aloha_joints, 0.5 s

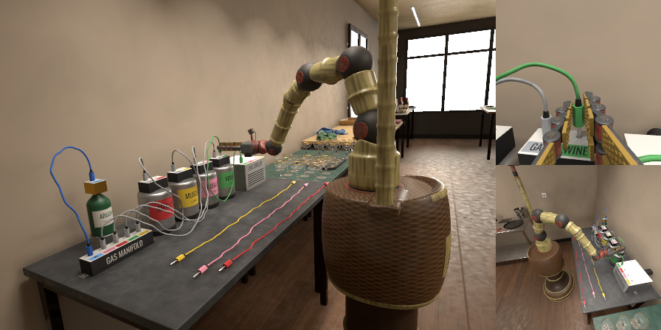R joints 31 21 64 58 134 63 25, 812 -253 1016, 99 16 0, 16 -99 0, 16. Torso joints 206. Base. Camera -141 1105 1265, 50 -84 -21, -87 -50 -6
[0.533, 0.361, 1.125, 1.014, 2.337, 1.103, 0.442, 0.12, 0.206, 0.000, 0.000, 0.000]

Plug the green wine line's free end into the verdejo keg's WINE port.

[0.533, 0.421, 1.118, 0.990, 2.325, 1.086, 0.435, 0.00, 0.206, 0.000, 0.000, 0.000]
